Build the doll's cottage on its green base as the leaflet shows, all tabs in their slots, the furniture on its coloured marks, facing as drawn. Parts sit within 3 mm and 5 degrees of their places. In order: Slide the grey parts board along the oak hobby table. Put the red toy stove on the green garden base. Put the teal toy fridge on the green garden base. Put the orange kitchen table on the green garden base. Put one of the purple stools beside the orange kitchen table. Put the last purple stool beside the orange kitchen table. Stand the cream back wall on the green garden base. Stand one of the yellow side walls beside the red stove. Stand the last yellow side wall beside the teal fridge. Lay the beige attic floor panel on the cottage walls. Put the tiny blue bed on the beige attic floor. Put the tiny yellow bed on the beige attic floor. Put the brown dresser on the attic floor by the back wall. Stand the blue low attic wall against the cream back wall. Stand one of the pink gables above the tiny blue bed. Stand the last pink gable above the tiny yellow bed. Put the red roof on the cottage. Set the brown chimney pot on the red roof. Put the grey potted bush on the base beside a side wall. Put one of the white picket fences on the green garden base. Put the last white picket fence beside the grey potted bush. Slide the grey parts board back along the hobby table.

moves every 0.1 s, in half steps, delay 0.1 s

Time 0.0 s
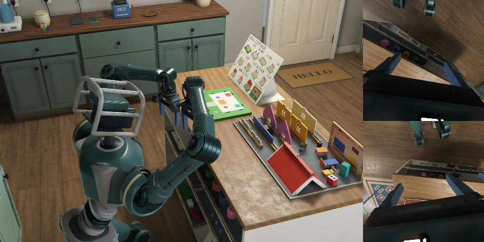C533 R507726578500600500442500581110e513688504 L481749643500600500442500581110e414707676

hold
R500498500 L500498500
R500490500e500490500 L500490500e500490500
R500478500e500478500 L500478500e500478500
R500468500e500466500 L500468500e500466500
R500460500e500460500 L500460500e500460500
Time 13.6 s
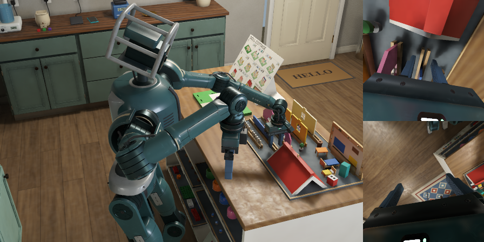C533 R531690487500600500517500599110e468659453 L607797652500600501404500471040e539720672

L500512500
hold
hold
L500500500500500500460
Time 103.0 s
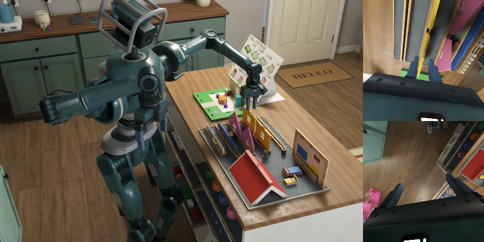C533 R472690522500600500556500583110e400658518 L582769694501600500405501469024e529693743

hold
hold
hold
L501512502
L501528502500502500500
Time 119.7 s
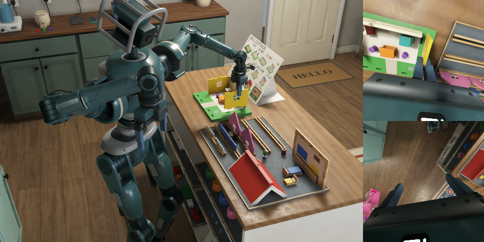C533 R472690522500600500556500583110e400658518 L572774739500600499530499405005e504690755

L499506498
hold
L502500499
hold
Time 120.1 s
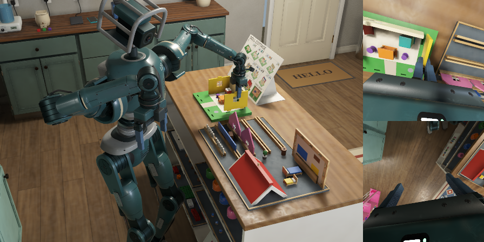C533 R472690522500600500556500583110e400658518 L572775739501600499531499405005e505690755

hold
hold
L499504507
L495510513
L495514513
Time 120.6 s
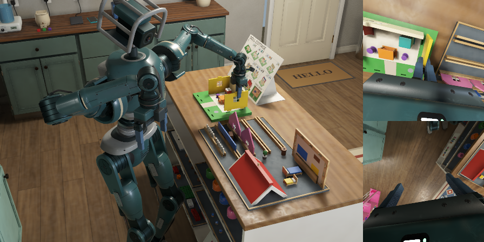C533 R472690522500600500556500583110e400658518 L572776740501600499531499405005e504690755

L497516508
L501516502
L500514500
L500512500
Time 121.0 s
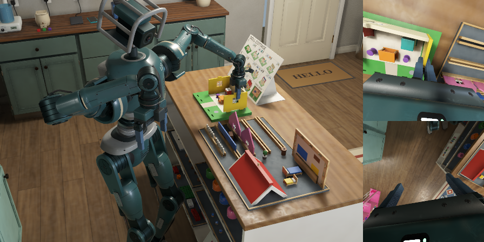C533 R472690522500600500556500583110e400658518 L571779741500600499531499405005e506690755

L500514500500500500500
hold
hold
hold
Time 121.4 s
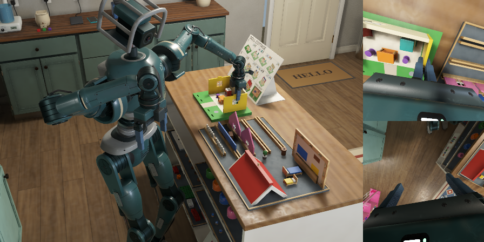C533 R472690522500600500556500583110e400658518 L571780741500600499531499405005e506690754

L500504500500500500510
hold
hold
hold
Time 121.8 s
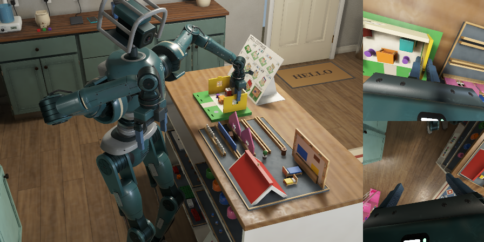C533 R472690522500600500556500583110e400658518 L571781741500600499531499405015e506690754

hold
hold
R502506505504504500460 L502484499
R508514512509508500460 L502466499
R512524521517512503460 L500442500
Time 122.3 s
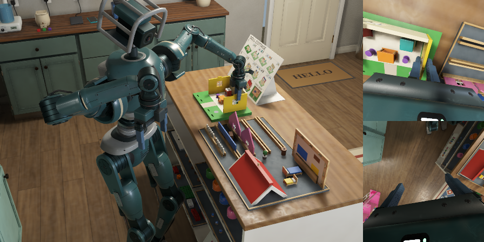C533 R473692523500600503558497581097e401659517 L571778741501600499531499405015e505690755

R515530528524518504460 L502420499500502500510e475498507
R518534534527522505460e507502497 L508406488500506500500e478500505
R518536536527524505465e513508494 L517404475500512500500e498500501
R519532537527524507500e515512493 L529420458501522502500
